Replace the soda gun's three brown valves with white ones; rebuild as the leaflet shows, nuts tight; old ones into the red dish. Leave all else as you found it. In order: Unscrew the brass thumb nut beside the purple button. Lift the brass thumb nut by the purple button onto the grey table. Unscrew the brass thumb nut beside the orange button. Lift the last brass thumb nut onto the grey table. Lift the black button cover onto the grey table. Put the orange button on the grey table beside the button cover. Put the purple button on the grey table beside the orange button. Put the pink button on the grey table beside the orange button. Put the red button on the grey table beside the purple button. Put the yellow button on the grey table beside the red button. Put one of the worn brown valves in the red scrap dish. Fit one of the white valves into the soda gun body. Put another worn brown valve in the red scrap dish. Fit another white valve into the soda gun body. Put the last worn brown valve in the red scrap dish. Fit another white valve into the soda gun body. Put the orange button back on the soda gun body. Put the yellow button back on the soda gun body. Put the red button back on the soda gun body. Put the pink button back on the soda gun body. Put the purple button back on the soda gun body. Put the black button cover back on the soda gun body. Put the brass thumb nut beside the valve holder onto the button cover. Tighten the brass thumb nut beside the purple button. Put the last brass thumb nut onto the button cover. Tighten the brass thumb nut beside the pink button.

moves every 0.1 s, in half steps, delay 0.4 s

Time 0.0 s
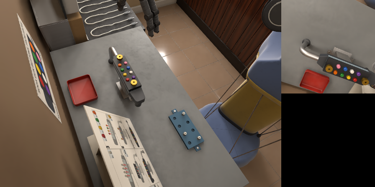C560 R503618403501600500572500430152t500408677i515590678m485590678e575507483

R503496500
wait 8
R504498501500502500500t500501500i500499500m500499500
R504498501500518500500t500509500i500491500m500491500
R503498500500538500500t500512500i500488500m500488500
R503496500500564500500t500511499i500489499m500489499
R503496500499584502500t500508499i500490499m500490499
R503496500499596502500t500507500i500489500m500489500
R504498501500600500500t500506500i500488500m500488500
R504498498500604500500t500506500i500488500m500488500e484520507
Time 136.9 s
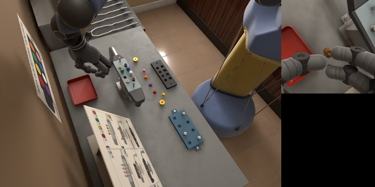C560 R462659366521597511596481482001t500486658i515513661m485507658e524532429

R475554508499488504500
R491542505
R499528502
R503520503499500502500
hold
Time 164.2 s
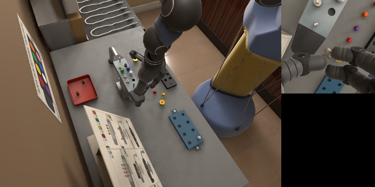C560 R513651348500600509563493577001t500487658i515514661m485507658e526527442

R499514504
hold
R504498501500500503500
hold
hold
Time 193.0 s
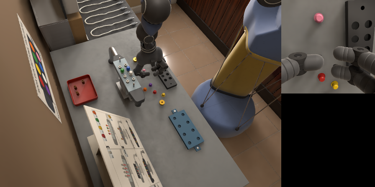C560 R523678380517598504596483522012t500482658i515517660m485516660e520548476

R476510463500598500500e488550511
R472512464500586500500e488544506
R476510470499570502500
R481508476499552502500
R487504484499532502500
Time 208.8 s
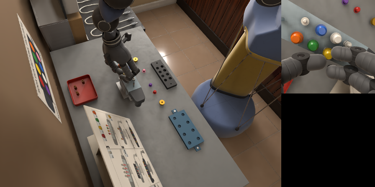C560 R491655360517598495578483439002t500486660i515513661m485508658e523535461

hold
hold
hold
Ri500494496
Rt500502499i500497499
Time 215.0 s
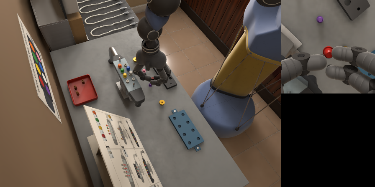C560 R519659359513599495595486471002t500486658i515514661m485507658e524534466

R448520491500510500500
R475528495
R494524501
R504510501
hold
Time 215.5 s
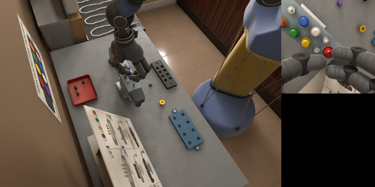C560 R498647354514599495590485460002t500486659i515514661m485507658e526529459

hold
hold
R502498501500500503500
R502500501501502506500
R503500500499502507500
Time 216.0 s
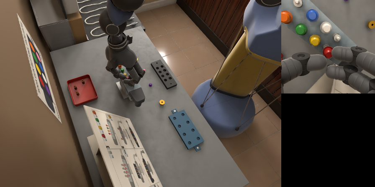C560 R494653354514599494589485458002t500486659i515514661m485507658e524532457

R503500500
R503500500499500504500
R502502501
R502504501
R502506501
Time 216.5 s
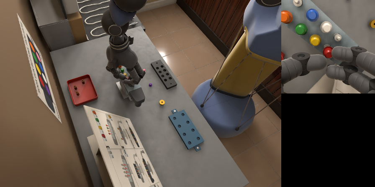C560 R494653353510599494589488457002t500486659i515514661m485507658e524532458

R504506501
R504502501
hold
hold
hold
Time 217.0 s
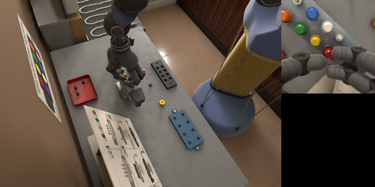C560 R494655353509599494590489457002t500486659i515514661m485507658e524532458

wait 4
Rt500502499i500495498
Rt500501500i500499500
R502496501t500499500i500501500m500501500
Rt500497500i500503500m500503500
Rt500496500i500504500m500504500
Ri500503500m500505500
Ri500500499m500506501
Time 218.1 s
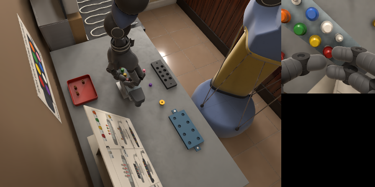C560 R494655353509599494590489457002t500486659i515514661m485507658e523532458

hold
R504492501m500503501
R504480501i500499500
R506466505500496500500m500501501
R511454512501484498500
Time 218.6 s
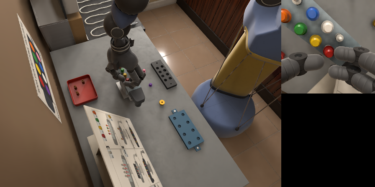C560 R494655353509599494590489457010t500483659i515518661m485512659e523532458

R525454526503470497500
R543472548503452497500
R560494569504440495500
R565512581505434494500
R561528583505434494500
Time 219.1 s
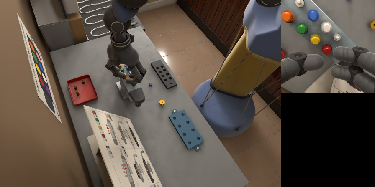C560 R495650354509599494591489461011t500482659i515516660m485515660e525529459

R554542583507432495500
R546554579508432494500
R536564573508432496500
R527576566508434496500
R517584555507442498500e486508463
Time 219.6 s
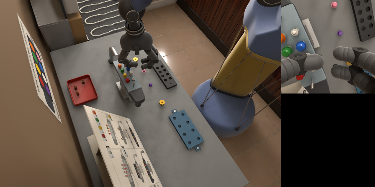C560 R509650371514599503598486511011t500482659i515516660m485516660e531522467

R508584540506452499500
R503576528504466501500
R500562516502478501500
R501546508
R503528503
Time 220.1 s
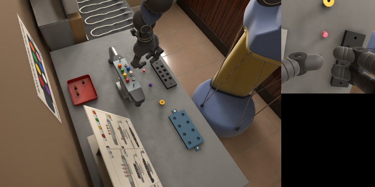C560 R517668389512598517575480563011t500482659i515516660m485516660e532521464

hold
R503500500
hold
hold
R502510501
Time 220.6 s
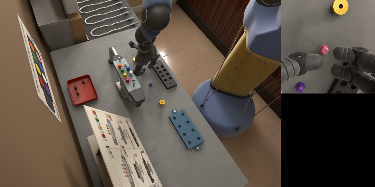C560 R516684393508597521563479575011t500482659i515516660m485516660e527527458

R503524500
R503526500
R503518500
R503506500
hold
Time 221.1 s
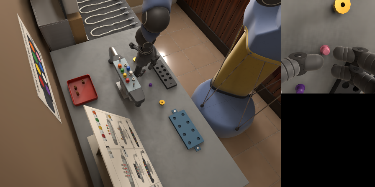C560 R517686393508598520563479575011t500482659i515516660m485516660e526528458

R502496501
hold
Rt500504500i500496500m500496500
Rt500505500i500495500m500495500
Rt500505500i500495500m500495500
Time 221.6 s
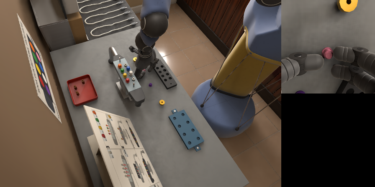C560 R517689393508598520563479575011t500482659i515516660m485516660e524531457

Rt500499500i500499500m500495500
Rt500500499m500498500
Rt500502498i500497498m500500499
Rt500504498i500496498m500499499
Rt500505497i500495497m500498498
hold
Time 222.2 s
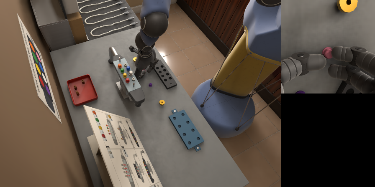C560 R516689393508598520563479575004t500485659i515514661m485510660e524531457

R503486503t500505497i500494497
R502472501500496500500
R500456497500480500500
R495444493500462500500
R483428486500436500500
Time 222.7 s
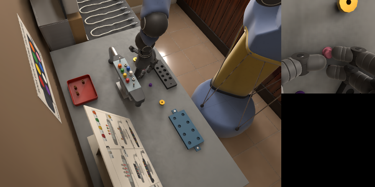C560 R516689393508598520563479575003t500486658i515514661m485508658e524531457

R471418479502418501500e550424464
R462414474502406501500e556422463
R459416472500402500500e555430477
R454420471500400500500
R453424472500400500500
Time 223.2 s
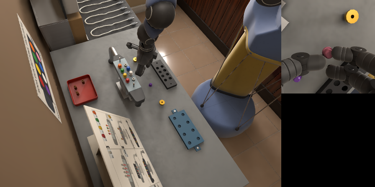C560 R513676391501598522534479592003t500486658i515514661m485508658e530521455

R456436475499406502500e509496546
R461448476499414502500e477536579
R467466481500426500500e473540565
R476482485500442500500e490518531
R488498490500464503500e495508509
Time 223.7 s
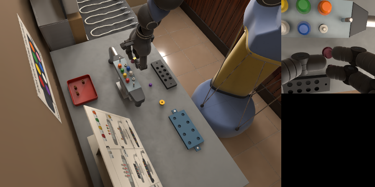C560 R501656383484598515451479585003t500486658i515514661m485508658e545502450

R498510496500484503500e489512501
R503512500
hold
hold
hold
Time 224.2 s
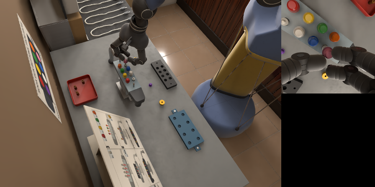C560 R494651379479598505415479549002t500486658i515514661m485508658e543506462

R504496501
hold
hold
hold
hold
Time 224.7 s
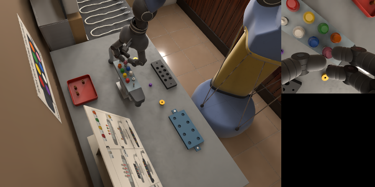C560 R494653379478598505415479549002t500486658i515514661m485508658e542507462

R504498501
R504500501
R503502503498500499500
R502502501
R502502501
R503502503
R503502503
R503504503
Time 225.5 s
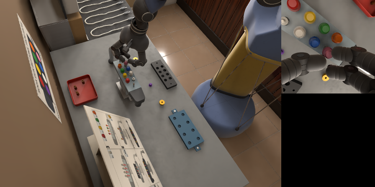C560 R494653379479598504415479549002t500486658i515514661m485508658e542508463

R502506501
hold
hold
Rt500504499i500493496
hold
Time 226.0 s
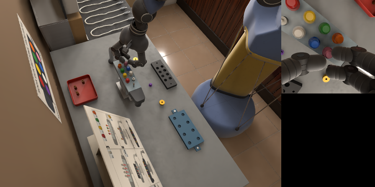C560 R494655379479598504415480549002t500486658i515514661m485508658e541509463

hold
hold
hold
hold
Rt500502499i500496498
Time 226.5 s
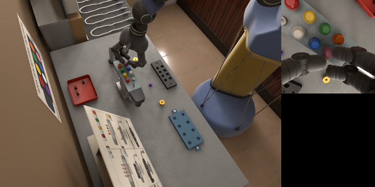C560 R494656379479598504415480549002t500486658i515514661m485508658e540509463

Rt500499500i500499500
Rt500498500i500502500m500502500
R504496501t500497500i500503500m500503500
R504496501t500497500i500504500m500504500
Ri500501500m500505501
Rm500505501
Ri500499499m500504501
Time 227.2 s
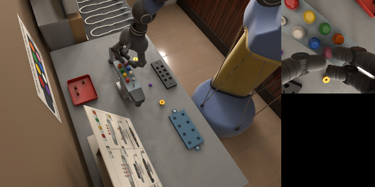C560 R494656379479598504415480549003t500485659i515514661m485508658e540509463

R502488501m500503501
R502476501
R508466499500502500500m500501501
R520464498501504498500
R539486496503506497500
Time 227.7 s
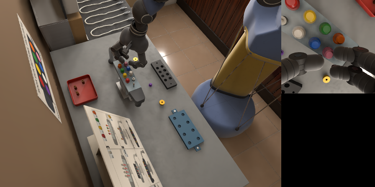C560 R494656379479598504415480549010t500482659i515517661m485514659e540509463

R562520494504508495500
R576552492504510495500
R583570490504512495500
R579580492503510497500
R573584493501508496500
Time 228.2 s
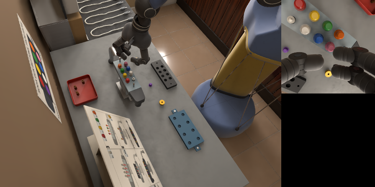C560 R498650378480598505416480551011t500482659i515516660m485516660e543506463

R561582495501508496500
R545578495501506496500
R528564497
R516546500498502499500
R509526502
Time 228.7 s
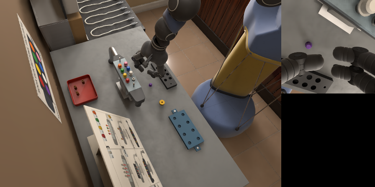C560 R517668376484598510420481558011t500482659i515516660m485516660e536513452

R504508501
hold
hold
hold
hold
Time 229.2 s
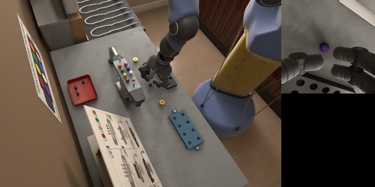C560 R524684375486598511422482560011t500482659i515516660m485516660e529522444

hold
R499498502
hold
R502496501
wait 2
R504510501
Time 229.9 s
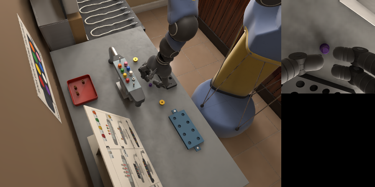C560 R523684375486598511422482560011t500482659i515516660m485516660e529522444

R506522499
R503524500
R503518500
hold
hold
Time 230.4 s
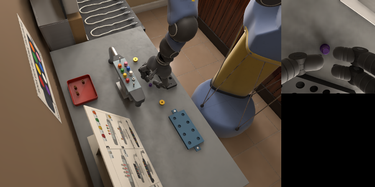C560 R524686375486598511422482560011t500482659i515516660m485516660e528523443

hold
hold
R502498501t500504500i500496500m500496500
Rt500505500i500495500m500495500e498502496
Rt500505500i500495500m500495500
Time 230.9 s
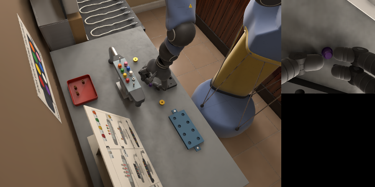C560 R524689375486598511422482560011t500482659i515516660m485516660e526526441

Rt500499500i500499500m500495500
Ri500500499m500495500
Rt500501498i500498498m500500499
Rt500504498i500496499m500500499
Rt500506497i500495498m500499498
R503494500
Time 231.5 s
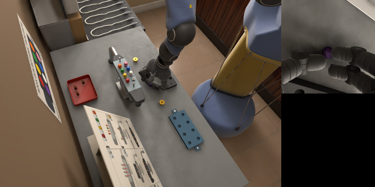C560 R524689375486598511422482560004t500485659i515514661m485511660e527525441

R503484500
R502470501i500494497
R500448500
R497428497501502498500
R486408489500504500500
